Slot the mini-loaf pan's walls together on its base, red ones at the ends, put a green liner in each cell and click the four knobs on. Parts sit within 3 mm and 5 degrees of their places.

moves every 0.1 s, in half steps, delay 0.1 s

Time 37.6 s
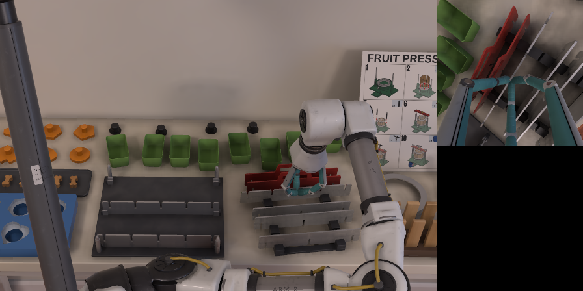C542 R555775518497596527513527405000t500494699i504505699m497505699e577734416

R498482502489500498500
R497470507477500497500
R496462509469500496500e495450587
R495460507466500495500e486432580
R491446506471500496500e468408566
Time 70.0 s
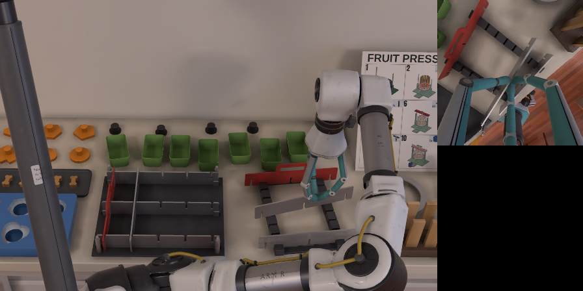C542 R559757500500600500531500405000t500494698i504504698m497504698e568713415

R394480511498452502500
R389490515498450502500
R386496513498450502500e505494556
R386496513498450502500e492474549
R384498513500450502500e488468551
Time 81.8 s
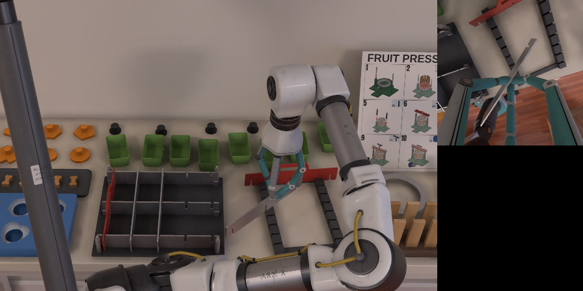C542 R535755496499600499572500431000t500494698i503504698m497504698e569713420

R404498532498450502500e487464568
R402496530498450502500e483460567
R402496532498450502500e482464573
R402498532498450502500e484474583
R404498532498452502500e483476585
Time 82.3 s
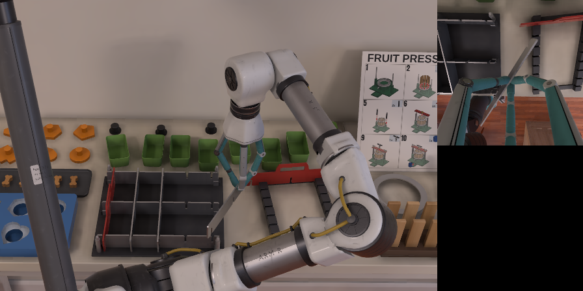C542 R516755503500600497592499460000t500494698i503504698m497504698e566705434

R404498532498452502500e476474584
R404498532498452502500e470470582
R404506532498452502500e467470578
R410514529500454502500e466474574
R427526521500464502500e476484560
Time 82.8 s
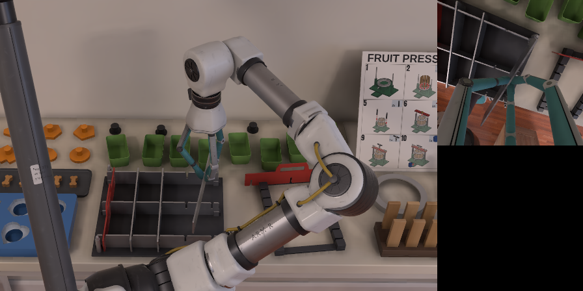C542 R497757510501600495600499492000t500494698i503504698m497504698e558698450

R448532515500478502500
R471526508
R486516503500496502500
R496504499
hold
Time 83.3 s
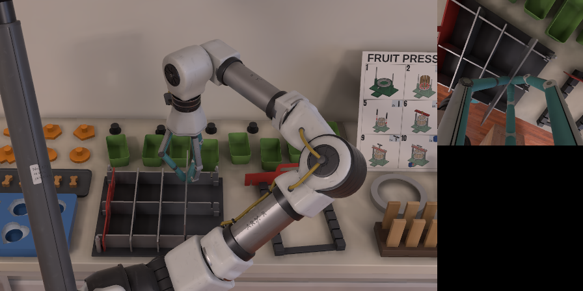C542 R490761512500600495600500502000t500494698i503504698m497504698e556696455

hold
R497506496500500498500
R497514496499500494500
R497528496
R497538496
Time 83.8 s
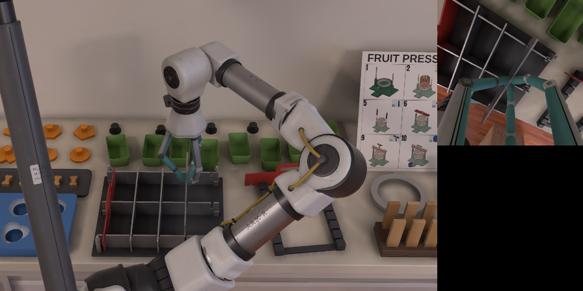C542 R490764512502600495600498502000t500494698i503504698m497504698e556696456

R497542496500500498500
R500540498
R499536496
R500532498
R500530498
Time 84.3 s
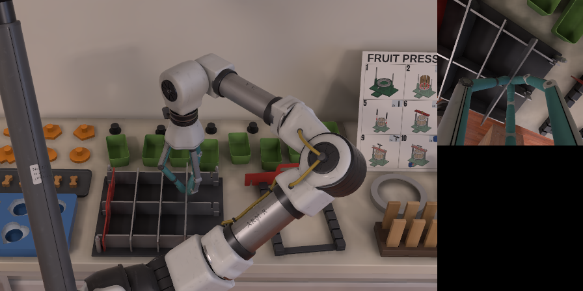C542 R490772512503600495600497502000t500494698i503504698m497504698e557698458

R497526496
R497518496
hold
hold
hold
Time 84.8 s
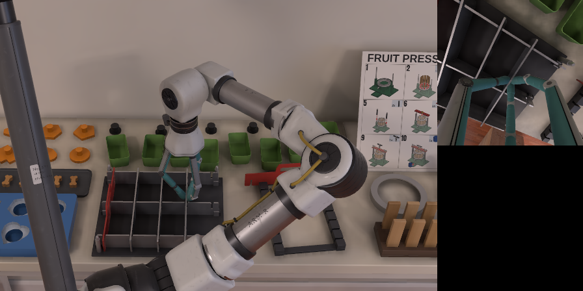C542 R490776512503600495600497502000t500493698i504504698m496504699e558700459

R500498498t500515494i481488491m519488490
R500496498t500499500i500500501m500500501
Ri501500500m499500500
R500492498t500499500i501501500m499501500
R500476498t500499500i501500499m499500499
R500456498500502500500t500498499i502501499m499501499
R506438501502516500500t500494500i506502500m494503500e490482482
R517432503502530500500t500493501i506503501m493503500e490478471
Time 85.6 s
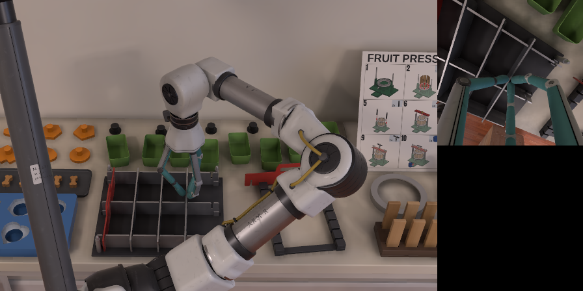C542 R490771512503600495600497500008t500488698i508506698m492506699e557698457

R537440509502542500500t500497502i505502502m494502501e497486466
R554454514502546502500t500499501i503501501e508498468
R567472519502550502500e516510470
R576486521502550500500e519514472
R578494523502550500500
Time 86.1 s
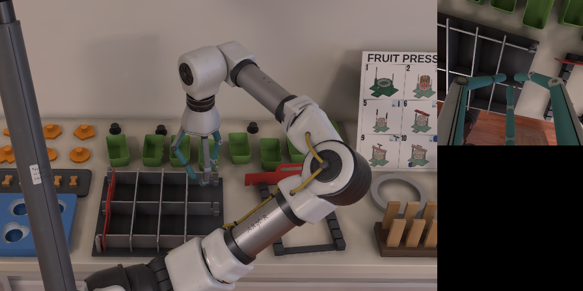C542 R501762516500600496595498469018t500484699i513508700m486508700e558697450

R580496522502550500500
R580496522502550500500
R580496522502552498500
R580498522502552498500
R578498523502550498500
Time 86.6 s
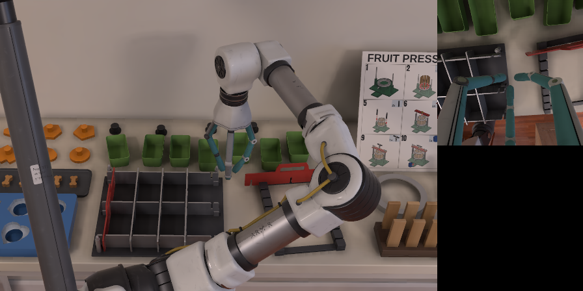C542 R517762521499600496578499438018t500484699i513508700m486508700e561699445

R580498522504550497500
R580498522504550497500e498496488
R580496522504550497500
R580496522502550498500
R578496523502550498500
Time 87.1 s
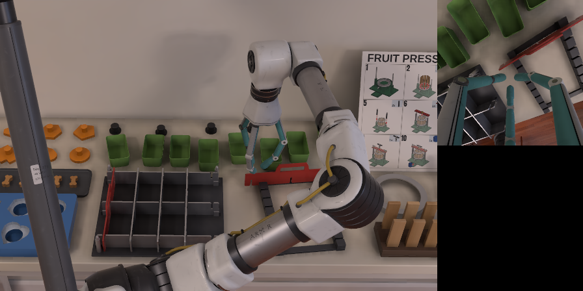C542 R533762526498600498552499415018t500484699i513508700m486508700e561699441

R578498523502552498500
R578498523504550497500
R576496521504548497500
R565496517502540498500
R550496514502530498500
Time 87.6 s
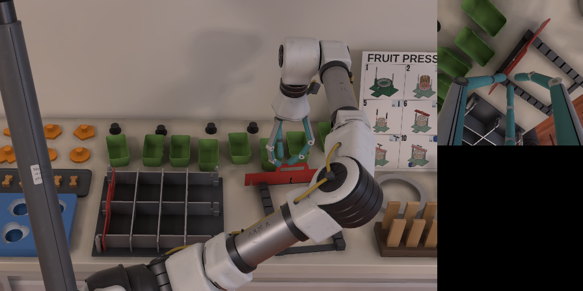C542 R549762531499600500521500402018t500484699i513508700m486508700e560698442

R530498508
hold
hold
hold
hold
R498510498
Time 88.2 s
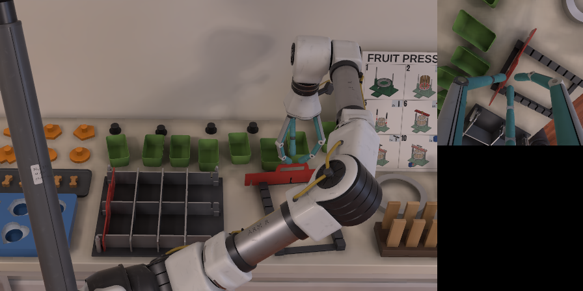C542 R553762533500600500514500401018t500484699i513508700m486508700e560698442

R498526498500502498500
R498534498
R498532498
R500520498500500500500
R499510496
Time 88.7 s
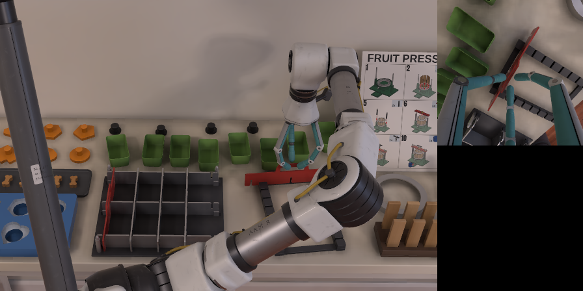C542 R553768533500600500513500401018t500484699i513508700m486508700e561699443

hold
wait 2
Rt500502500i498498500m502498500
Rt500504500i496497500m504497500
Rt500504500i496497500m504497500
Rt500504500i496498500m505497500
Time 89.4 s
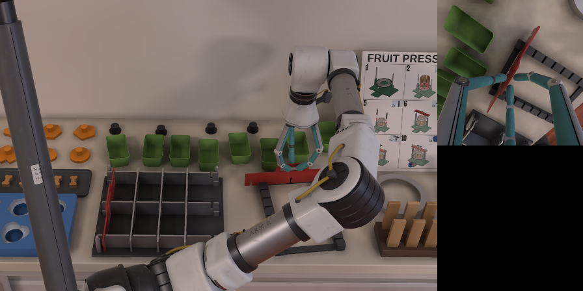C542 R553769533500600500513500401012t500487699i511506700m489506700e561699442

Rt500504500i495498500m505498500
Rt500504500i496498500m505498500
Rt500499500i496497500m505497500
Rt500504499i495496498m505496498
Rt500515494i482489491m517489491
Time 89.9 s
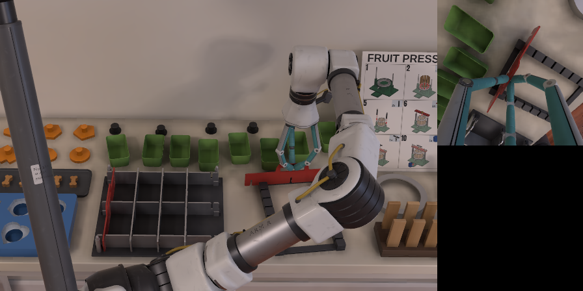C542 R553769533500600500513500401003t500489700i506503700m495503700e561699442

Rt500525489i471483483m529483483
Rt500527487i468481480m532481480
Ri468481481
Rt500525489
hold
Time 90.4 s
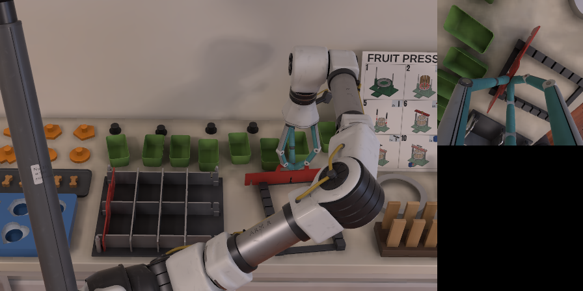C542 R553769533500600500513500401000t500493698i504503699m497503699e561699442

hold
R500482498
R500466498500498500500
R498448498500492500500
R495438497500482500500
R488436492500472500500
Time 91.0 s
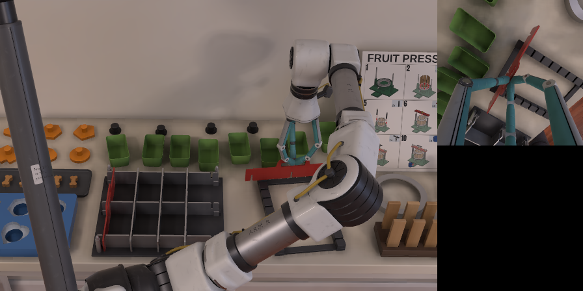C542 R553763533500600500517500401000t500493698i504503699m497503699e560698443

R479438486500462500500
R465448479500456500500
R455462470500454500500
R447476468500452500500
R442488465500452500500
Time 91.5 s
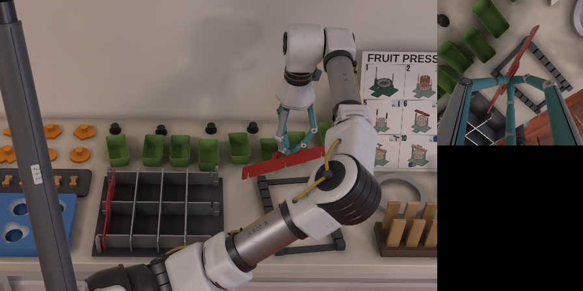C542 R546754529500600500544500410000t500493698i504503699m497503699e559697441

R439494463500452500500e510510490
R437496464500452500500e511510492
R437496464500452502500e511512494
R437496464500452502500
R439498463500452502500
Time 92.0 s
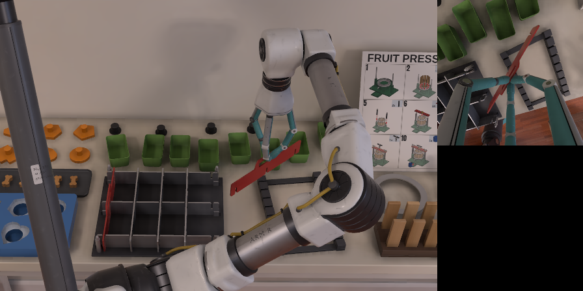C542 R534753523500600500571500430000t500493698i504503699m497503699e561699438

R439496463500450500500
R439496463500450500500
R437496464500452500500
R437498464498452502500
R439496463498452502500
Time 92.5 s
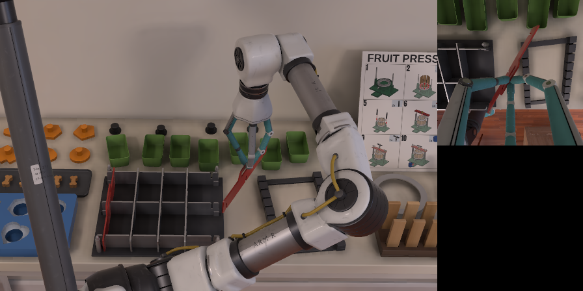C542 R522753516500600500591500458000t500493698i504503699m497503699e563701438

R439496463500452500500
R439498463500452500500
R440498465500452500500
R442500467500456502500e504508518
R451506471498464502500
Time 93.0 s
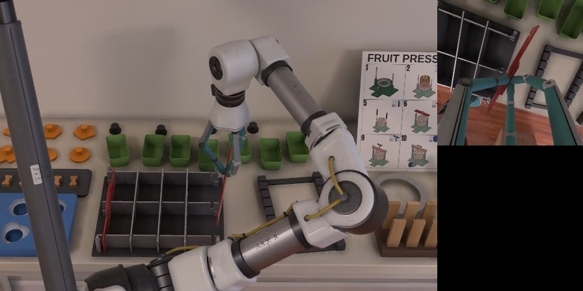C542 R510753509500600500600500490000t500493698i504503699m497503699e564703440

R460510475500474502500
R474508483
R486504491500492500500
hold
R497498496
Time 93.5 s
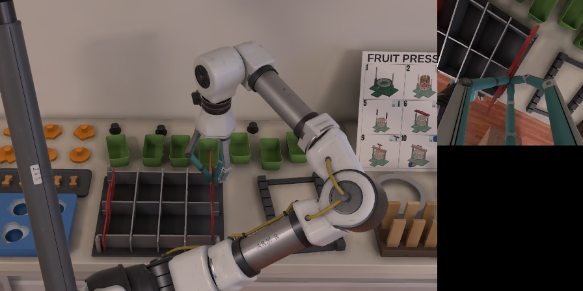C542 R505755506500600500600500502000t500493698i504503699m497503699e564703441

hold
hold
R497504496499504496500
R497514495500506492500
R497528495
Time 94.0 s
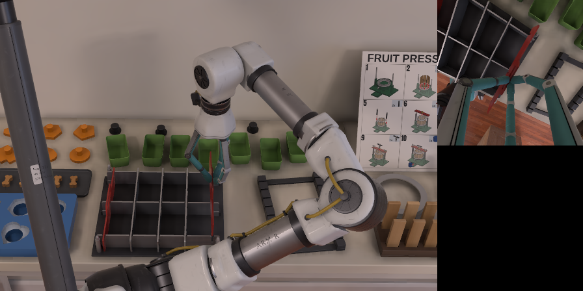C542 R505756506502600500600498501000t500493698i504503699m497503699e563702442

R497538495501502494500
R499544496
R500542498
R500536498
R498532498
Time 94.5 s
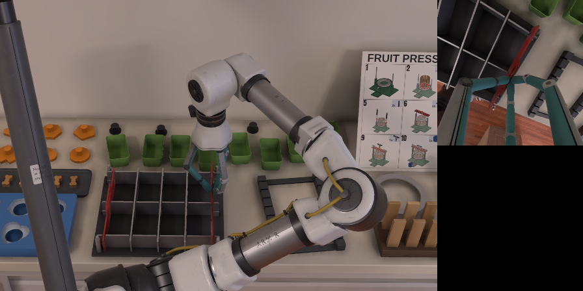C542 R505765506504600500600496500000t500493698i504503699m497503699e565704443

R497528496
R497526496
R499516496
hold
hold
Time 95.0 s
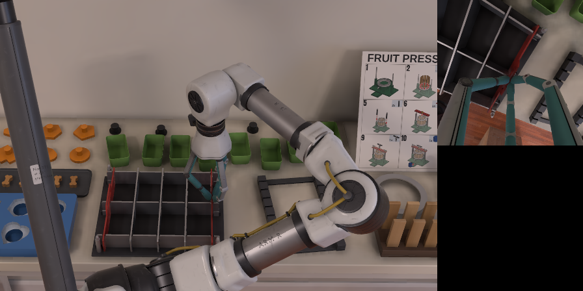C542 R505769506504600500600496500000t500493698i504503699m497503699e566707444

Rm531481481
R498500498
hold
Rt500513495i483490492m516490492
R500498498t500499500i500500501m500500501
Ri501500500m499500500
R500496498t500499500i501500500m499500500
R500484498t500499500i501500499m499500499e495494497
R498466498t500498499i502501499m498501499
R490450502t500495500i505503499m493503499
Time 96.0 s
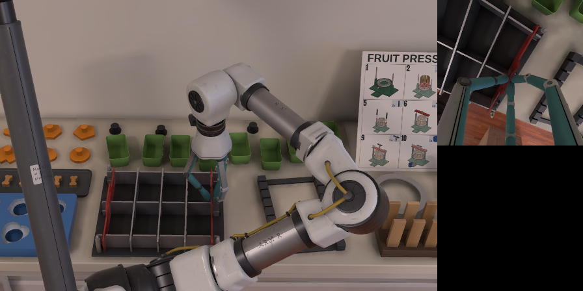C542 R505769506504600500600496500004t500490698i507505699m494505699e565706443

R478442513500496500500t500494501i505503500m493503500
R455448532500494502500t500497502i504502501
R430466555500490502500t500500501m499500501
R407482574500490502500
R393494585500488502500e423446603
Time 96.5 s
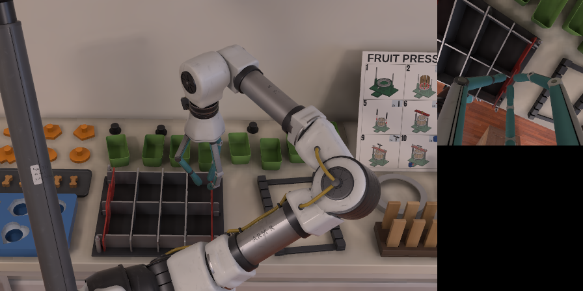C542 R498759512504600500600496503016t500485699i512508699m487508699e556696450

R386496591500488502500e422462618
R384498591501488504500e426482627
R382498591501488504500e426498629
R382500591501488504500e424506626
R384498591503488504500e420516627
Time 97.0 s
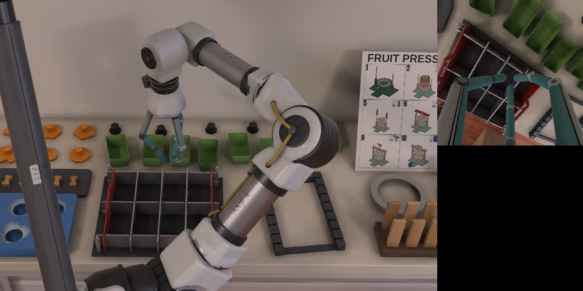C542 R475759530503600499599497512016t500485699i512508699m488507700e539690474

R384498591503488504500e417526623
R385500589501488504500e414534620
R391502586501488504500e412536608
R409516572501490504500e429544594
R435538550501492504500e456546572
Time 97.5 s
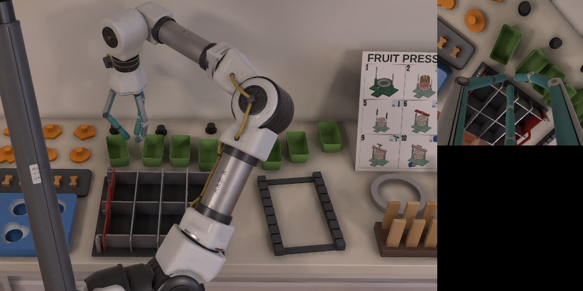C542 R452759549501600499598499520016t500485699i512508699m488507700e522695497

R461558528501494504500e482542551
R482566512e499536533
R492554502
hold
hold
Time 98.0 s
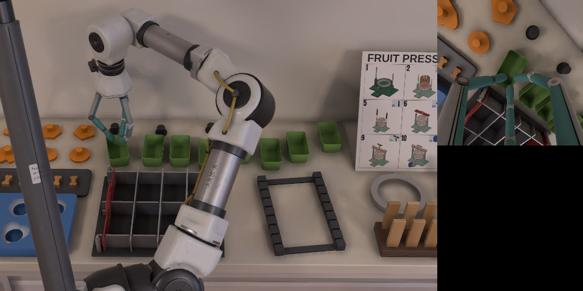C542 R446770554500600499597500523016t500485699i512508699m488507700e520701503

R499502496
hold
hold
R500514498502500498500
R500526500
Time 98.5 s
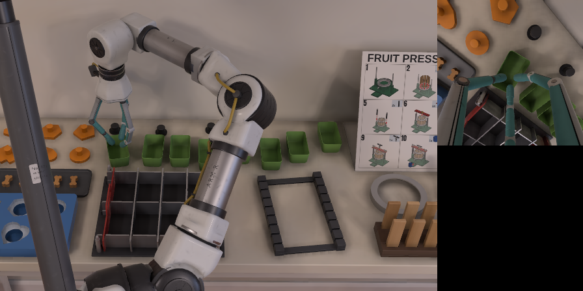C542 R446772554499600500597501523016t500485699i512508699m488507700e520701503

R500536500
R500532500
R500522498
hold
R499502496
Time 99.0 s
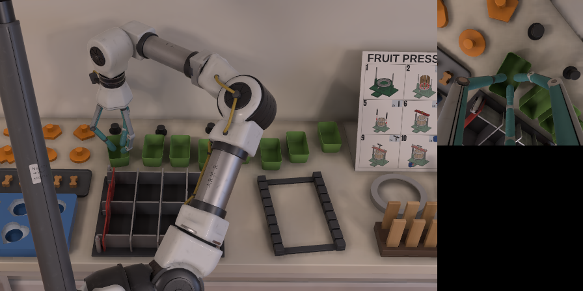C542 R446778554501600500597499523016t500485699i512508699m488507700e520702504

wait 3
Rt500498500i502501500m498501500
hold
Rt500498500i502501500
Rt500497500i503501500m498501500
hold
Rt500497500i503501500m498501500
Rt500497500i502502500m498501499
